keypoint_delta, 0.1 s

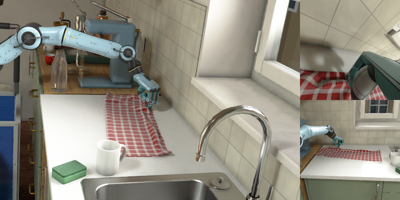R 72 689 1820, 1 100 -6, 93 -4 -38, 0, tips 25 52 96, 21 57 148, 7 52 88, -12 48 79, -26 46 71. Camera 711, 4 34 94, 99 -11 0

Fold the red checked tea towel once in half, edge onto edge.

R489497498499500499499500499t499501500i500500500m500500500r500500500l500500500
